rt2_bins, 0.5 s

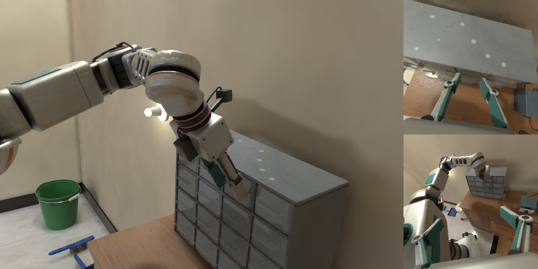R 320 -61 266, 15 82 -55, 97 -22 -7, 144. L 581 371 38, 37 37 -85, 71 -71 0, 55. Camera 613 -226 347, -15 94 -32, 98 17 5

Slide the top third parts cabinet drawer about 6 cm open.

0 128 128 128 128 128 128 0 106 106 128 128 128 128 168
